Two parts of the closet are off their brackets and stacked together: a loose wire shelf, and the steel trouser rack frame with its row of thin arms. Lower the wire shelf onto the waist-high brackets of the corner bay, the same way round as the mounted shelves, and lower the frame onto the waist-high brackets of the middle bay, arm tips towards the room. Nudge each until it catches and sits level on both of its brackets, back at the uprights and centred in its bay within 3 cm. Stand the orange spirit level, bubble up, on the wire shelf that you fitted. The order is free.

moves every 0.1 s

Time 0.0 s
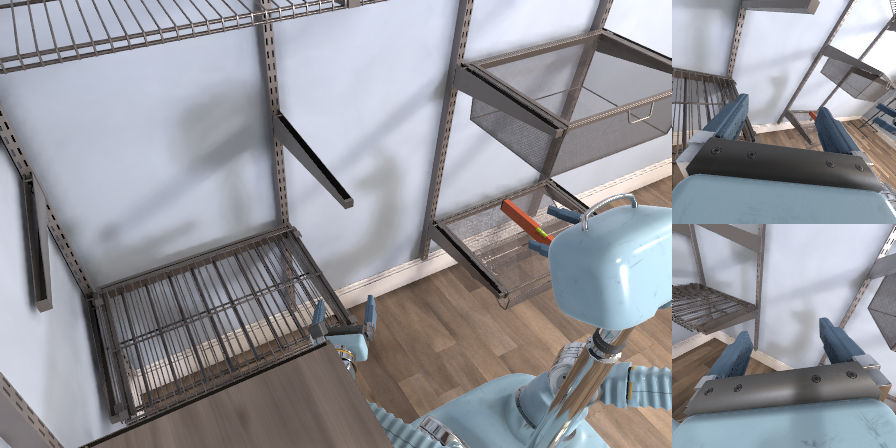C542 R624703474421507561555464576094e714722375 L509703416511507599596473492094e567691312

R500499500 L500499500
R500501500 L500501500
R500506500e500507500 L500506500e500507500
R499513500e500514500 L500513500e500515500
R499520500e500521500 L500521500e500522500
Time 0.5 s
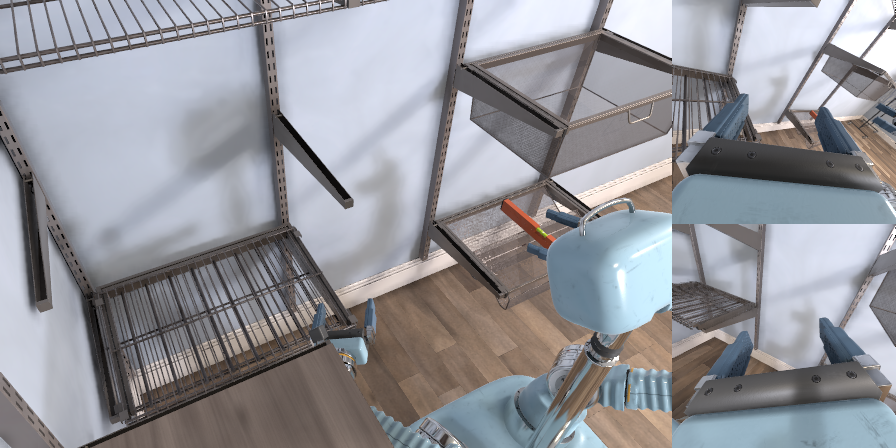C542 R623707474421507561555464576094e714725375 L509707416511507599596473491094e567693312

R500525500e501525500 L499526500e499523500
R500528500e501526500 L499528500e499523500
R500526500e501525500 L500526500e499523500
R500521500e500522500 L500521500e500523500
R500520500e499521500 L500520500e500523500
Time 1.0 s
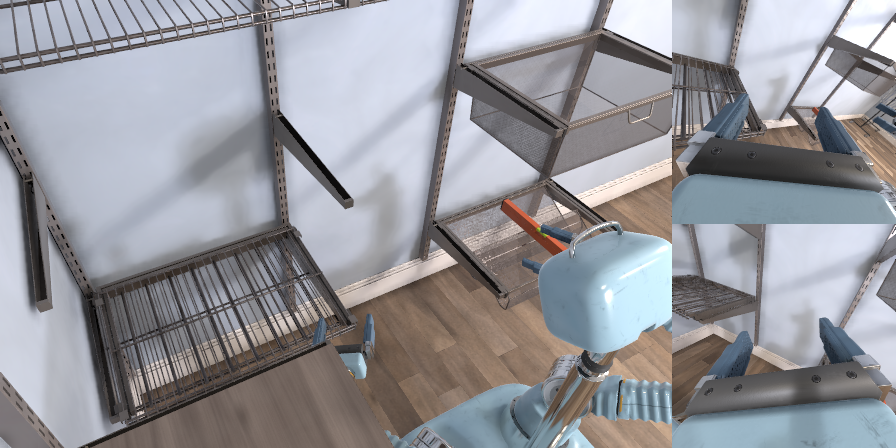C542 R624719474421507561555464576094e714737375 L509719416511507599596473491094e567705312

R499520500e499521500 L500520500e500523500
R499523500e500523500 L500522500e500523500
R500522500e500523500 L499521500e500523500
R500522500e500523500 L499522500e500523501
R500521500e500522500 L499521500e500523500
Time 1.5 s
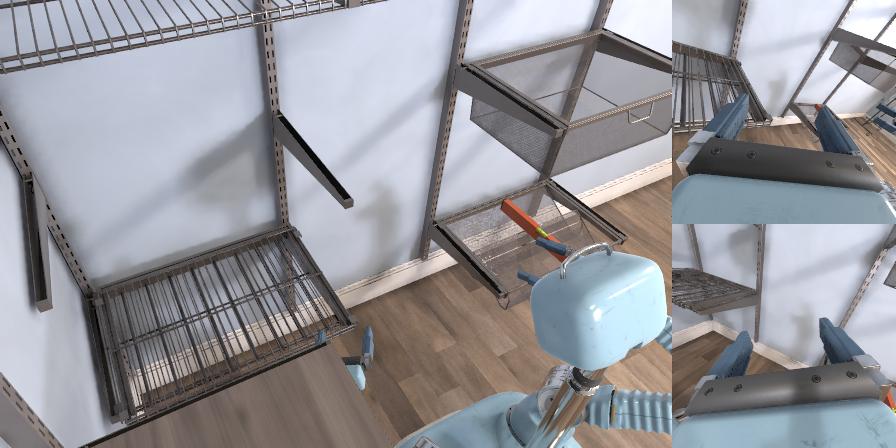C542 R624730474421507561555464576094e714748375 L509730416511507599596473491094e567716312

R500521500e500522500 L500522500e500523500
R500519500e499521500 L500519500e501522500
R500513500e498518501 L500514500e502521501
R499506501
hold
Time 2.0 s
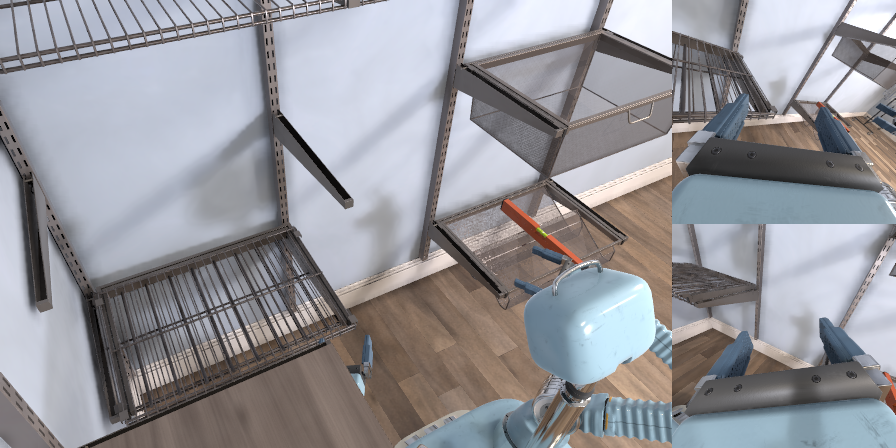C542 R623737474421507561555464575094e714757376 L509737416511507599596473492094e567726312

R500499500
hold
hold
hold
R501501502498502499468 L496496503501498501460
R502504504496504499500 L491491507501495502460
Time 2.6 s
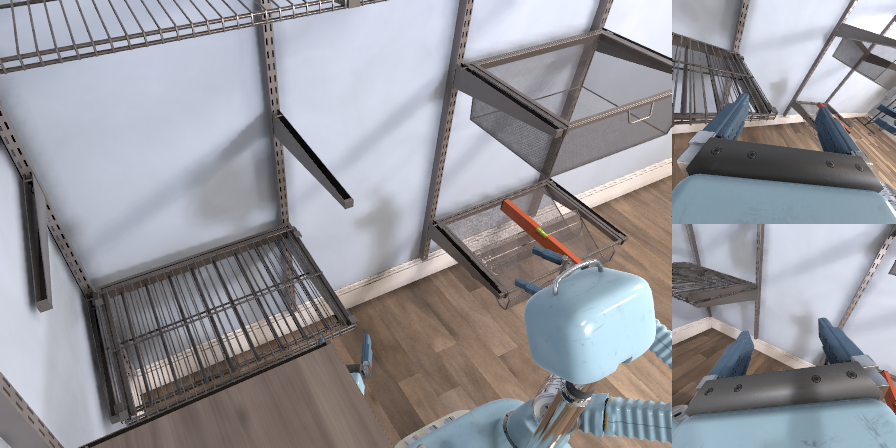C542 R624737474421508561555465575092e713756375 L509737416510507599596474492093e567725312

R504507508492508497500 L483482512503489503460
R506510510489511496500 L476475516504485504460
R508511512487513495500 L471470518505482505500
R509513513486515495500 L469468518505481506500
R510513513486515495500 L468468517505480507500
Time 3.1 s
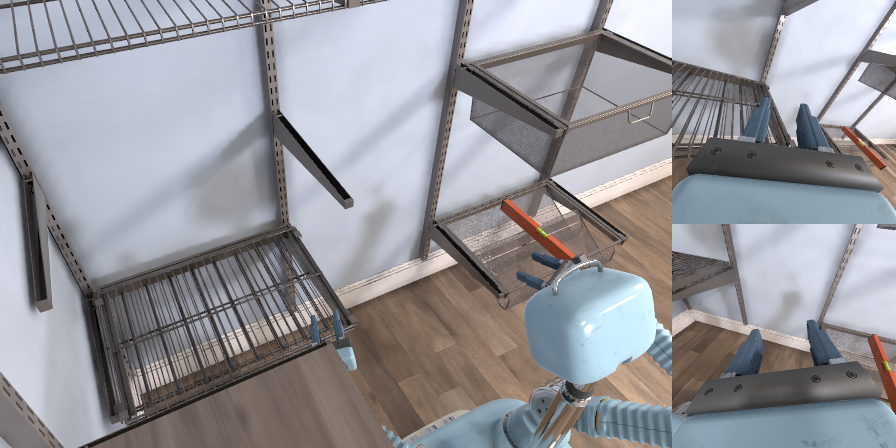C542 R627743479437527573568475568062e698744366 L496724425483499599597482517038e567723315

R509513512486515495500 L467470515505480508500
R510513512486515495500 L467472512504480509500
R510512512486515495500 L467475509503481509500
R511512512486515495500 L467477506502481509500e504487523
R511513512486514495500 L468480504500481510500
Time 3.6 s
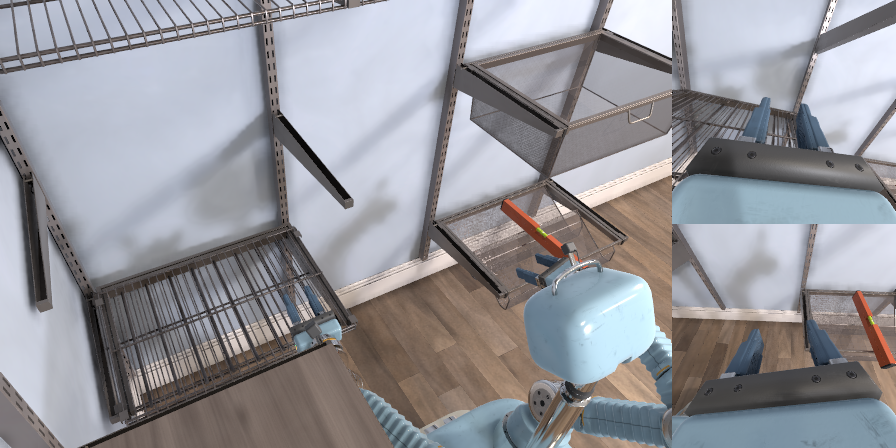C542 R632750485459549577582483554062e675729362 L480712430454490588589494546038e564719321

R513514514485514494500 L468483500499481511500
R516514515485513494500 L468486498499482511500
R518515517485513494500e470477526 L468488494498483512500
R521516519485512493500 L469491492496483513500
R526517523483510492500 L470494489495483513500
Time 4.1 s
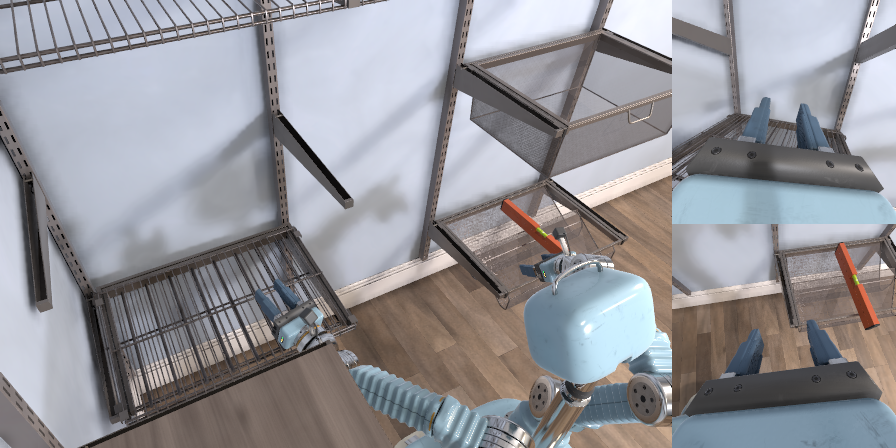C542 R641757493482571568591485540062e658718372 L465707428433483572571513569038e572712343

R531518527483507492500 L471497487494484513500
R537519532483504491500 L471500483493485513500
R542519536484500491500 L472503481492486513500
R544517538487495492500 L474506480491486513500
R545515538489491494500 L476507479491487513500
